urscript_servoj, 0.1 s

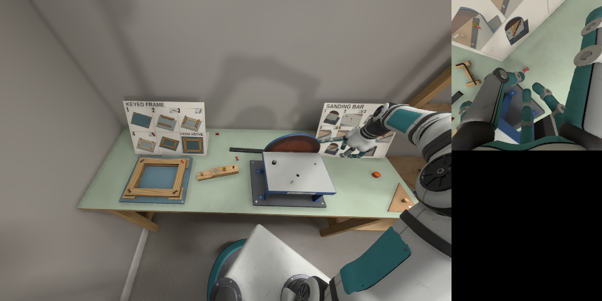R joints -5 28 89 1 53 153, 681 58 162, 18 3 -98, -84 -52 -17, 22, tips 0 -20 147, 113 -37 129, 11 15 147, -11 16 147, -113 -37 129. Torso joints 617. Base. Camera 1 233 735, 47 37 -80, 62 -78 0
servoj([-0.0854, 0.4843, 1.5540, 0.0218, 0.9233, 2.6670])
rq_move(219)
set_thumb([0.000, -0.020, 0.147])
set_index([0.113, -0.037, 0.129])
set_middle([0.011, 0.015, 0.147])
set_ring([-0.011, 0.016, 0.147])
set_little([-0.113, -0.037, 0.129])
set_torso([0.617])
set_base([0.000, 0.000, 0.0000])

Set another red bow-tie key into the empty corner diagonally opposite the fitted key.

servoj([-0.1053, 0.6109, 1.4998, 0.0103, 0.9726, 2.6932])
set_thumb([0.000, -0.019, 0.147])
set_index([0.113, -0.036, 0.129])
set_middle([0.011, 0.016, 0.147])
set_ring([-0.012, 0.016, 0.147])
set_base([0.000, 0.000, 0.0001])
